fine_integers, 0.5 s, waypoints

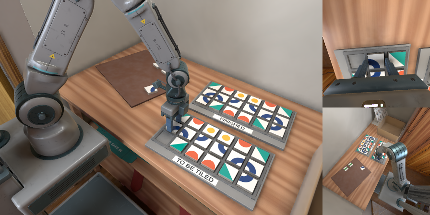R 393 -236 856, -1 0 -100, 100 6 -1, 51. Base. Camera -75 -561 1456, 57 47 -67, 64 -77 0
39310,-23646,85625,-21528,-22827,51,5104,0,0,0

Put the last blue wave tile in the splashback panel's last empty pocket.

43221,-16497,89211,-23118,-21168,116,6004,2,-1,-1
